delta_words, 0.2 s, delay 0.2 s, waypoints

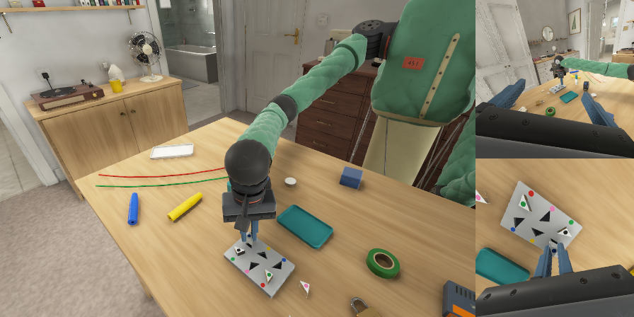R 12 452 357, 0 100 0, -100 0 -7, 13. L 542 180 411, -98 7 -16, -12 37 92, 110. Camera 498, -2 55 84, 100 3 0

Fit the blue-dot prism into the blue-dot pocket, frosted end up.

R right 11 up 11 near 12 tipaway 1 ccw 21 tipright 1 close 13 L right 1 tipaway 0
